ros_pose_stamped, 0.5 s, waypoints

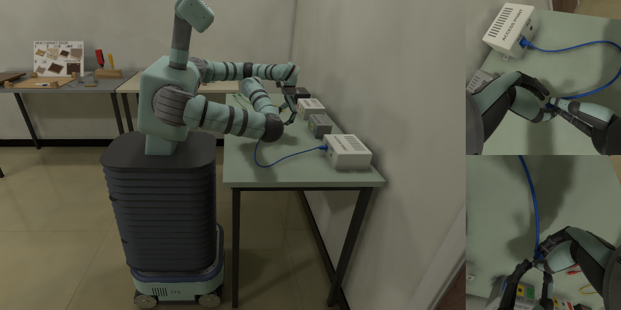R 470 105 889, 90 2 -44, -43 26 -87, 10, tips 13 28 105, 20 50 106, 6 50 105. L 488 109 899, -55 3 -84, -74 44 50, 27, tips 12 -19 104, 20 -59 105, 5 -59 105. Base. Camera 256 -970 1343, 2 87 -50, 100 -2 0
right_pose: {position: {x: 0.4696, y: 0.1055, z: 0.8892}, orientation: {x: -0.520, y: 0.669, z: -0.316, w: 0.427}}
right_gripper: {position: 0.0098}
right_thumb: {thumb_x: 0.0130, thumb_y: 0.0279, thumb_z: 0.1046}
right_index: {index_x: 0.0200, index_y: 0.0505, index_z: 0.1056}
right_middle: {middle_x: 0.0061, middle_y: 0.0500, middle_z: 0.1052}
left_pose: {position: {x: 0.4878, y: 0.1094, z: 0.8995}, orientation: {x: 0.503, y: -0.816, z: -0.162, w: 0.235}}
left_gripper: {position: 0.0270}
left_thumb: {thumb_x: 0.0124, thumb_y: -0.0194, thumb_z: 0.1044}
left_index: {index_x: 0.0195, index_y: -0.0590, index_z: 0.1051}
left_middle: {middle_x: 0.0049, middle_y: -0.0590, middle_z: 0.1052}
base: {forward: 0.0000, left: 0.0000, turn_left: 0.000}

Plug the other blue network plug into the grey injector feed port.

right_pose: {position: {x: 0.4765, y: 0.1087, z: 0.8890}, orientation: {x: -0.496, y: 0.702, z: -0.308, w: 0.407}}
right_gripper: {position: 0.0000}
right_thumb: {thumb_x: 0.0147, thumb_y: 0.0458, thumb_z: 0.0980}
right_index: {index_x: 0.0184, index_y: 0.0417, index_z: 0.1027}
right_middle: {middle_x: 0.0052, middle_y: 0.0422, middle_z: 0.1014}
left_pose: {position: {x: 0.4985, y: 0.1501, z: 0.9362}, orientation: {x: 0.434, y: -0.870, z: -0.154, w: 0.176}}
left_gripper: {position: 0.0263}
left_thumb: {thumb_x: 0.0124, thumb_y: -0.0202, thumb_z: 0.1045}
left_index: {index_x: 0.0195, index_y: -0.0595, index_z: 0.1053}
left_middle: {middle_x: 0.0048, middle_y: -0.0591, middle_z: 0.1052}
base: {forward: 0.0000, left: -0.0001, turn_left: 0.000}
